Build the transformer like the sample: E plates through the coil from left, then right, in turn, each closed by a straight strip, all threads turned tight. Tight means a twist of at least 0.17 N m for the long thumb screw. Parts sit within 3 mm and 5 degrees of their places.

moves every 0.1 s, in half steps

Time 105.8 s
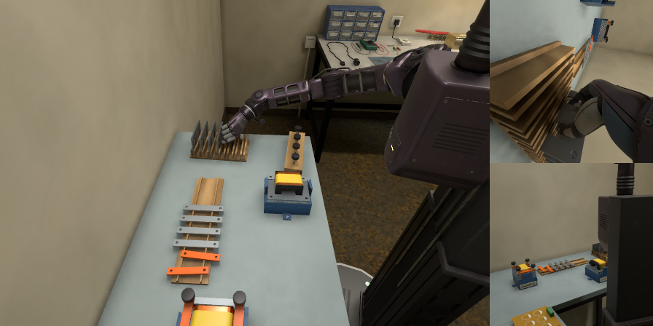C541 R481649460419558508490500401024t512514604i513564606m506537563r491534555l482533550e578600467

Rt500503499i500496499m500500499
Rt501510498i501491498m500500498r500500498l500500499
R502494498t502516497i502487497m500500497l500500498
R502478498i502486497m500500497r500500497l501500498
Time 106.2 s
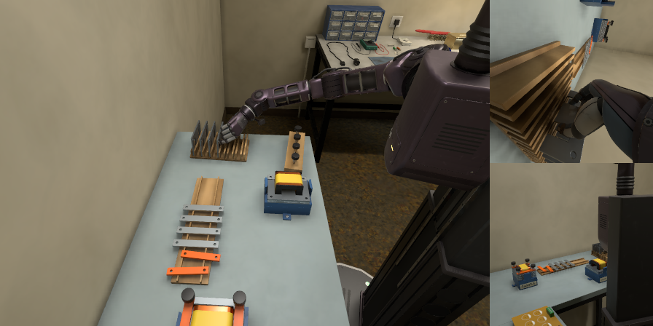C541 R481649460419558508490500401022t513515604i513563605m506537561r491534554l482533549e578600468

R502456498t501516497i502485497m500500497l501501498
R502428498i501485497m500500497r500500498l501501498
R502410498t499515497r500500498l500500498
R502396498m500500497r500500498l500500498
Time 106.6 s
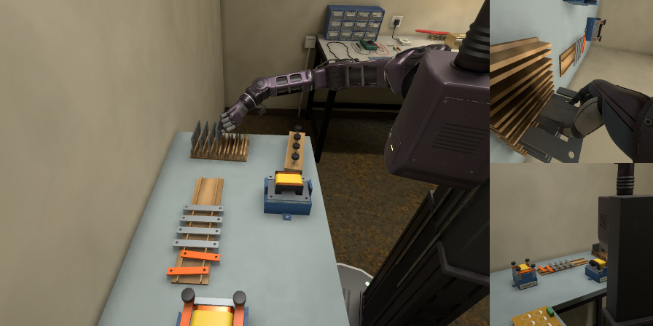C541 R481638460419558509489500401022t514515604i513563605m506537557r492533551l482534546e581594472

R502394496e511442529
R502408496m500500498r500501498l500500498e510446523
R502428496m500500498l500501498e508462515
R502458498e505480508
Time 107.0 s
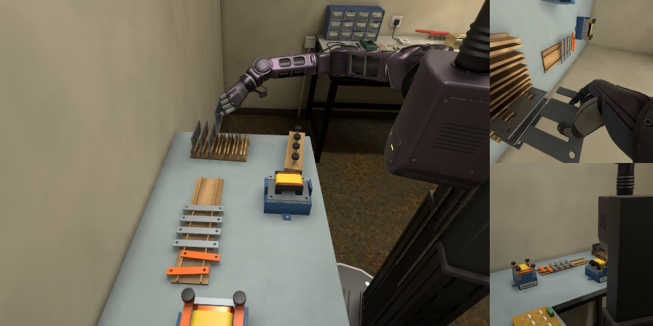C541 R481619460419558509489500401022t513515604i513563605m506537554r492534549l482534543e583584477

R502482498m500501498r500501499e502492504
hold
hold
hold
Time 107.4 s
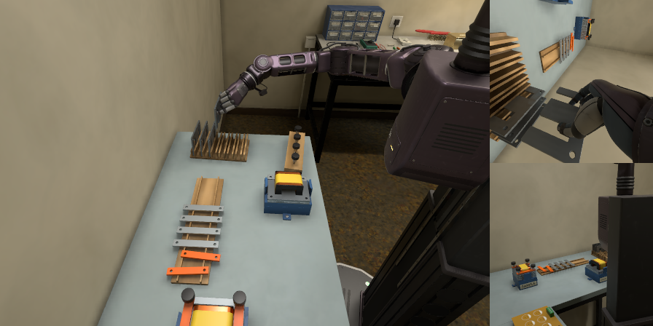C541 R481618460419558508490500401022t513515604i513563605m506538552r492535548l482534543e583583477

R515498487499512490500r500501499l500501500
R530500475498524478500
R545502463493536465500
R550504459488542459500
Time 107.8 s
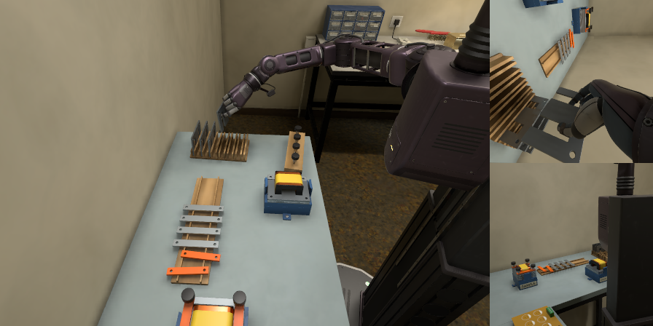C541 R487619456432571520473500404022t513515604i513563605m506538552r492536547l482535543e586576480

R554504457482546456500
R554506457480548456500
R554506459476548456500
R554508461472548459500
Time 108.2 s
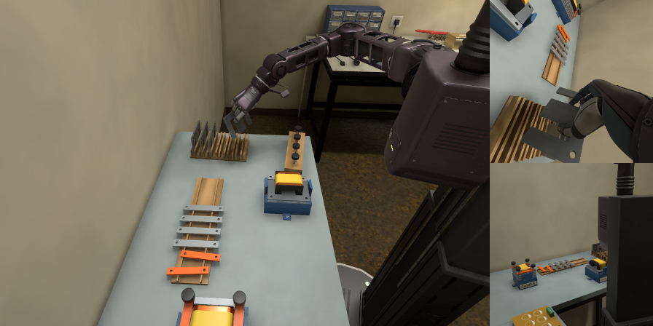C541 R499622448463590525444500417022t513515604i513563605m506538552r492536547l482535543e586568481

R554508461468548461500e504490502
R554508461466548463500e508490503
R554506461462548465500
R557508462461546470500
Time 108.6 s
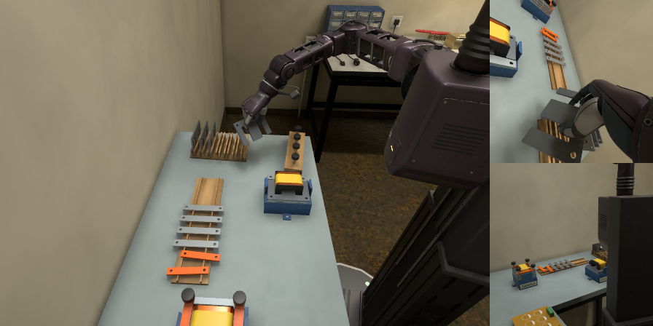C541 R509624442489599512423500437022t512515604i513563605m506538552r492536547l482535543e588566482

R557510464459546474500
R557512464457546476500
R557510464454548480500
R559512464454548482500
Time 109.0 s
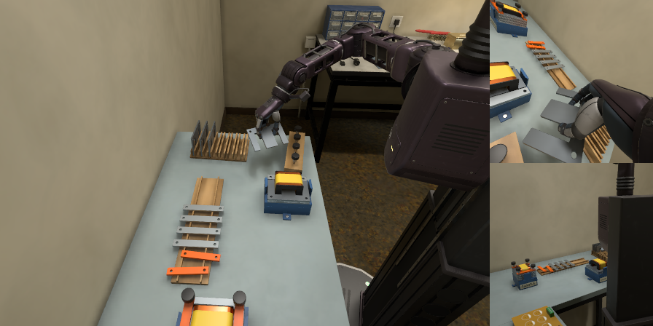C541 R522627433506598480405499469022t512515604i513563605m506538552r492536547l482535543e596569483

R561512466452546487500
R561514466453544491500
R555518467455542494500
R545526465464536498500
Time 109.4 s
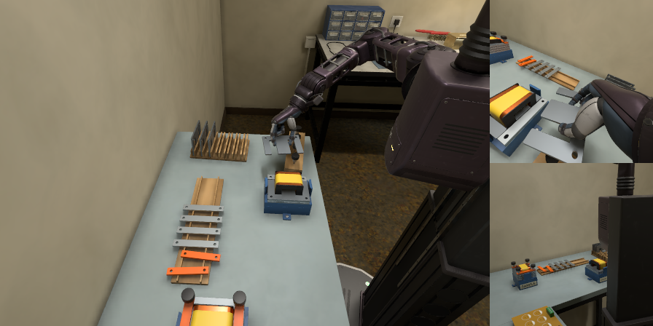C541 R533630426501587450400499498022t511515604i513563605m506538552r492536547l482535543e608572484

R528546461476524498500
R514562456488510499500
R502562456494504501500
R498548458
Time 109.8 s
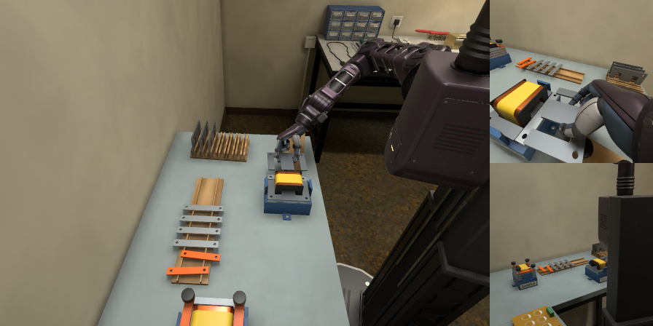C541 R535641418496582442400500506022t511515604i513563605m506538552r492536547l482535543e609581482

R499524472t503515498
hold
R500500498
hold
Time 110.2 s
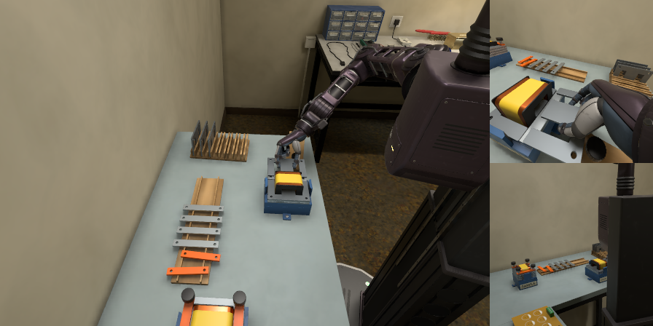C541 R535643416496582443400499506022t512515605i513563605m506538552r492536547l482535543e608585481

hold
hold
hold
R499498486502500498500
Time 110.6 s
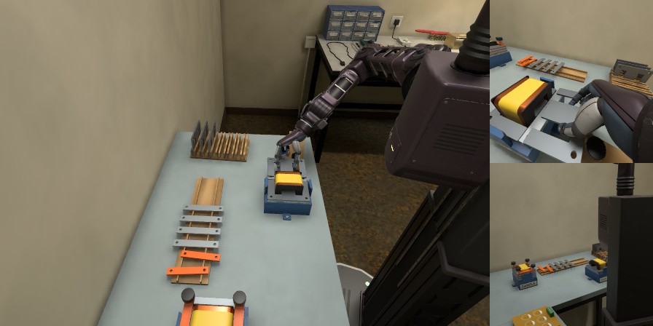C541 R535643416496582443400500506022t512515605i513563605m506538552r492536547l482535543e607585481

R498500476502502496500
R497500464502502496500
R498500460
R498498458
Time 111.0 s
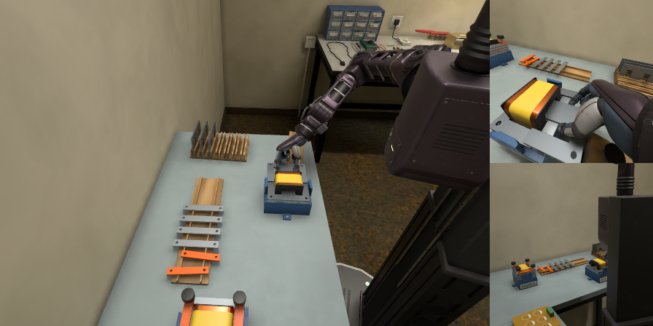C541 R535644409498582443400502507022t512515605i513563605m506538552r492536547l482535543e604588480

R498500460t502512498i501489498e477518490
R499500470t501504500i501496500e483510494
Rt502499500i500501500e489506495
Rt501497500i500503500
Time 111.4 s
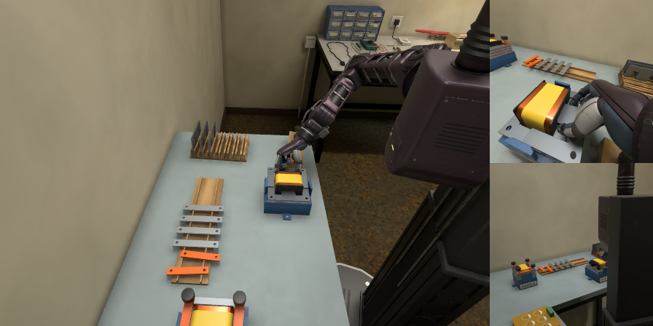C541 R535643405498582443400502507024t512514605i513564605m506538552r492536547l482535543e601591478

Rt500495500i500505500
Rt500494500i500506500m500499504r500500501l501498502
Rt501495500m500499505r500498505l500499502
Ri500504500m500500505r500499504l500499504
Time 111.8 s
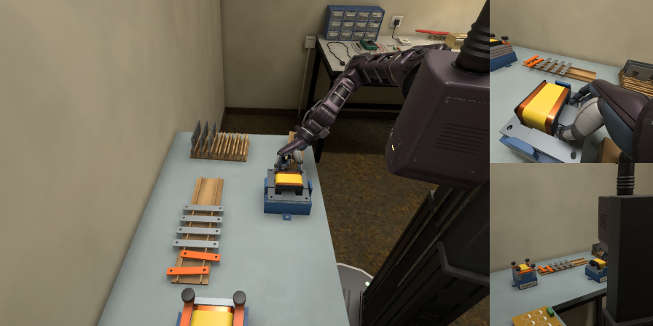C541 R535644405497582443400502507031t512509605i513568605m506537556r492535550l482534545e601591478

Rt501500500m500500505l500499503
Rt500501500i499503500m500500504r500500502
Rt500502500m500499504l500500501
Rr500500502l500500501
R498500498r500500502l500500501
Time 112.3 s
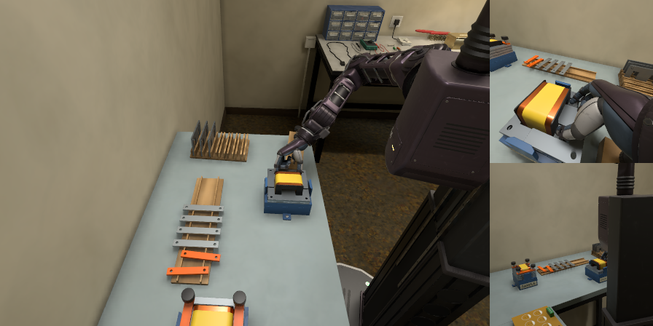C541 R535644405497582443400501507031t513510605i513569605m506536562r492534553l482533548e601591478

R498488502500498500500l500500501
R499478506500498502500l501500501
R500476522i500499500r500499501l501500501
R504484538500498502500i500498500
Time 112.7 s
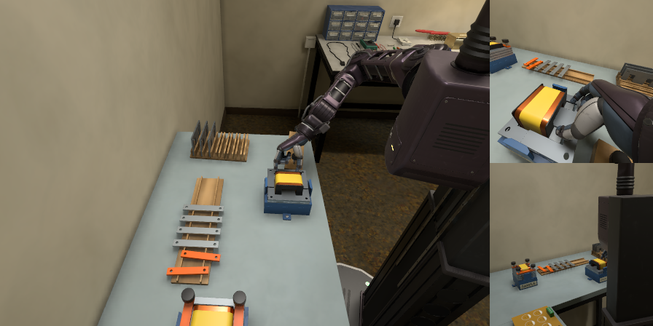C541 R535640408497582443400501506031t513510605i512571605m506536562r492534555l482533549e602588480

R503494552l500500501
R504504558
R503516548
R501524528
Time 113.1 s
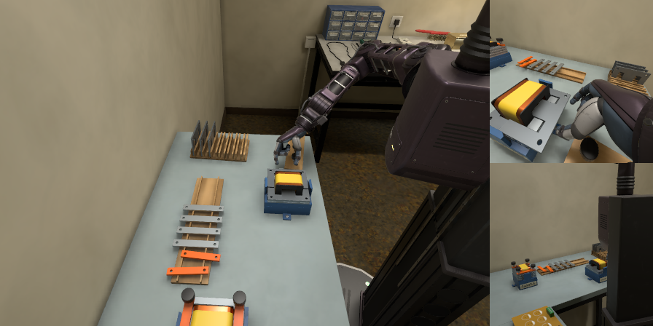C541 R536642418497582443400500505030t513510605i512569605m506536562r492533555l482533550e608582482

R500524504
R498520484
R497512472
R497506468
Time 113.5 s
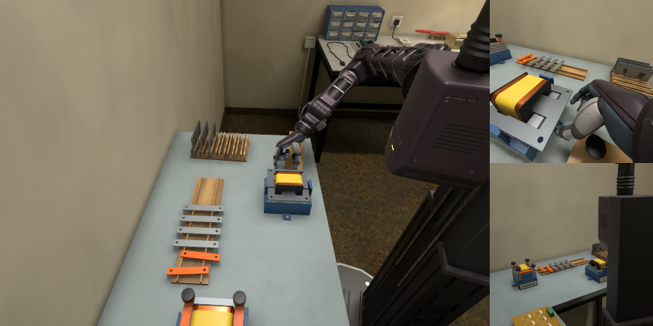C541 R535645415497582443400500505030t513510605i512569605m506536562r492533555l482533550e607585481

R499502466
R499500466
R499502474i501499500
R498504482
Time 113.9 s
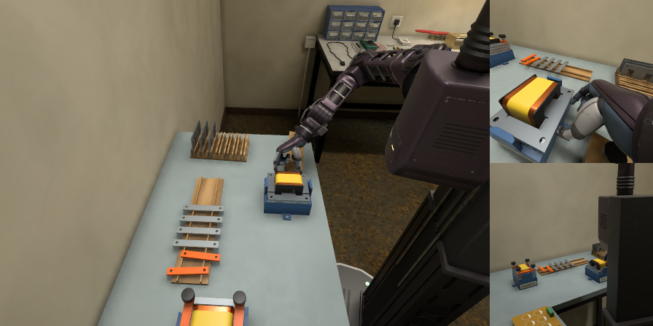C541 R535646410497582443400500505030t513510605i513569605m506536562r492533555l482533550e604589480

R499504488
R499502490
hold
R502498496
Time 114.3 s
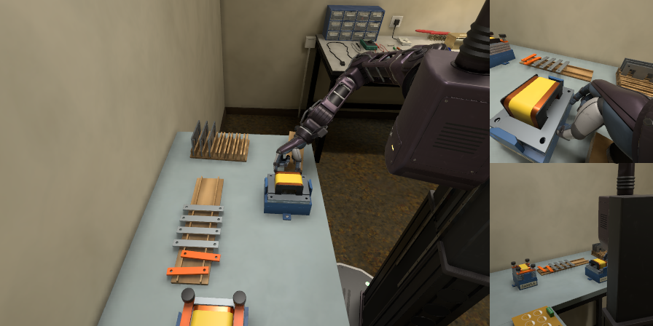C541 R535646409497582443400500505030t512510605i513569605m506536562r492533555l482533550e604590479

R501486506
R502470518
R501448528
R501430530
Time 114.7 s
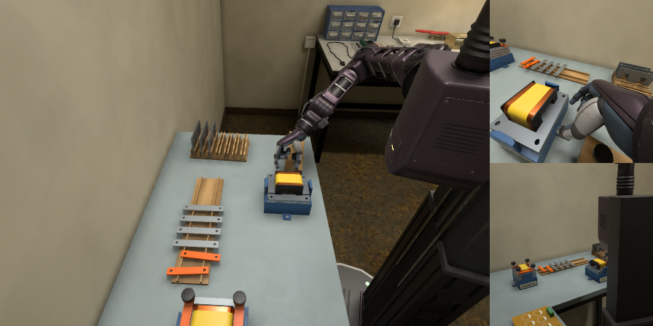C541 R535639413497582443400500505030t513510605i513568605m506536562r492533555l482533550e606585481

R500420524
R501424514
R500450504
R500478500
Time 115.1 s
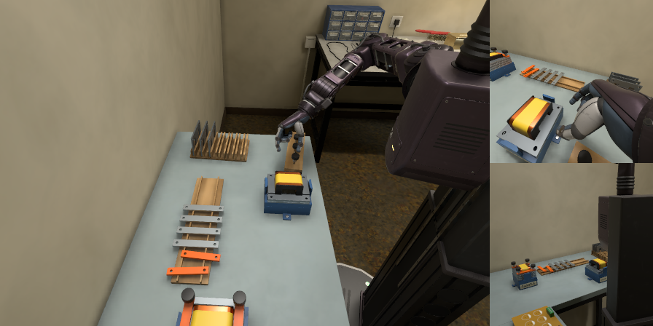C541 R535626416497582443400500505030t513510605i513568605m506536562r492533555l482533550e609576483

hold
hold
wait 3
R498502498
hold
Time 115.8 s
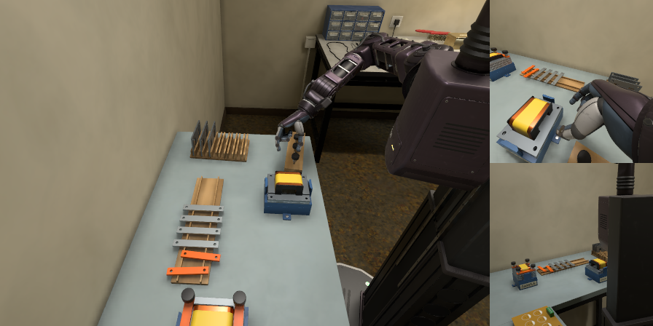C541 R535626416497582443400500505030t513510605i513568605m506536562r492533555l482533550e609576483

hold
hold
B501500500
B509500500
B523501499
